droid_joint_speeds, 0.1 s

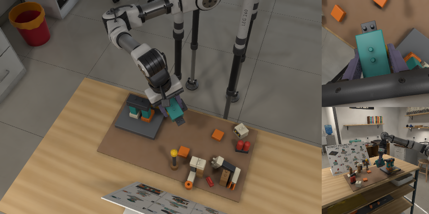R joints 52 84 -73 107 -80 97 9, 711 47 134, -3 26 -97, 73 -65 -20, 47. Torso joints 641. Base. Camera 1264 283 1025, -51 -26 -82, -39 92 -5

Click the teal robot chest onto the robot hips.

[-0.02, 0.33, -0.03, -0.04, 0.07, 0.15, 1.04, 0.66, 0.000, 0.000, 0.000, 0.00]
